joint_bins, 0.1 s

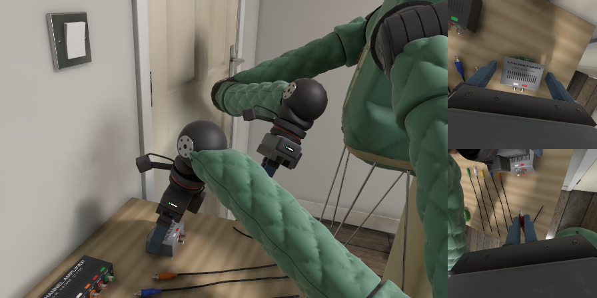R joints 63 -11 -92 120 -143 95 -79, 330 398 114, 31 44 -84, 42 -86 -30, 10. L joints -21 51 17 138 -135 93 34, 492 481 37, 36 5 -93, 13 -99 0, 102. Torso joints 657. Camera 223 994 473, 26 -88 -41, -95 -31 5

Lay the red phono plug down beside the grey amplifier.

132 128 126 121 132 126 118 0 129 130 133 129 134 132 128 237 128
